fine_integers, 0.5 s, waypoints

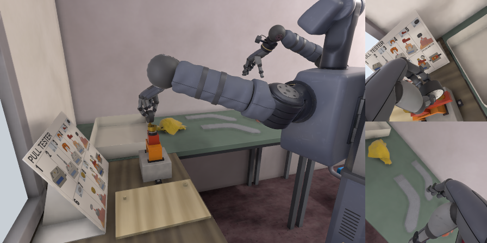R 500 -169 365, 0 0 -100, 100 0 0, 96, tips 15 -12 123, 21 106 124, 4 106 125, -13 107 122, -28 104 102. L 556 404 234, 2 2 -100, -18 -98 -3, 15, tips 16 -28 124, 24 -59 125, 2 -57 124, -10 -43 56, -22 -42 51. Base. Camera -293 768 505, 80 -51 -32, -54 -84 -1
50033,-16925,36541,-22225,-22193,13,9600,1495,-1203,12307,2111,10564,12424,395,10633,12533,-1254,10668,12163,-2814,10435,10223,55633,40422,23436,-31028,2752,-246,1470,1581,-2815,12433,2354,-5898,12461,210,-5671,12421,-985,-4309,5605,-2175,-4199,5063,0,0,0

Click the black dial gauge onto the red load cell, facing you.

49997,-16910,36561,-22228,-22196,8,9600,1492,-1200,12307,2112,10562,12425,393,10631,12533,-1256,10666,12164,-2816,10434,10224,55602,40459,23565,-30819,5870,-1391,16,1680,-6415,10833,2054,-4398,11861,510,-3871,11421,-1002,-4293,5594,-2119,-4163,5091,1,-1,2
